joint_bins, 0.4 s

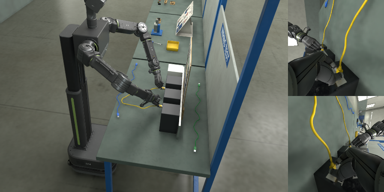R joints 76 34 -125 85 -9 -4 28, 550 -99 65, 67 2 -74, -18 97 -14, 2, tips 16 29 104, 13 51 105, 5 37 52, -9 36 47, -18 36 42. L joints 75 38 -122 86 7 -1 10, 550 123 66, 67 -2 -74, 16 98 13, 2, tips 18 -29 104, 13 -50 105, 5 -38 52, -9 -36 47, -18 -35 43. Torso joints 837. Base. Camera 603 -1585 1329, -9 78 -62, 99 15 5

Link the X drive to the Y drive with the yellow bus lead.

128 124 127 119 129 136 128 0 126 128 128 128 128 128 128 128 128 128 128 128 128 128 128 131 122 123 118 130 135 130 0 127 128 128 128 129 128 128 128 128 128 128 128 128 128 128 128 128 128 128
